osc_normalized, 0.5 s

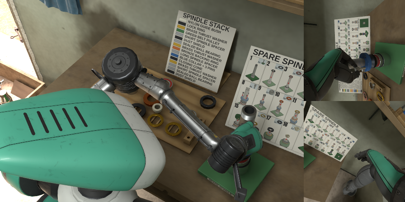R 466 -407 404, 2 0 -100, 100 3 2, 96, tips 15 -12 123, 21 106 124, 4 106 125, -13 107 122, -28 104 102. L 427 -137 224, 38 53 -76, -82 57 -1, 3, tips 16 -33 124, 16 -57 125, 7 -45 62, -10 -43 56, -22 -42 51. Base. Camera -149 -341 1050, 51 44 -74, 61 -79 -5

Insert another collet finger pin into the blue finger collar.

[0.000, 0.000, 0.000, 0.000, 0.000, 0.000, -1.00, 0.000, 0.000, 0.000, 0.000, 0.000, 0.000, 0.000, 0.000, 0.000, 0.000, 0.000, 0.000, 0.000, 0.000, 0.000, 0.215, -0.128, -0.103, -0.012, -0.003, -0.040, 1.00, 0.000, 0.000, 0.000, 0.000, 0.000, 0.000, 0.000, 0.000, 0.000, 0.000, 0.000, 0.000, 0.000, 0.000, 0.000, 0.000, 0.000, 0.000]
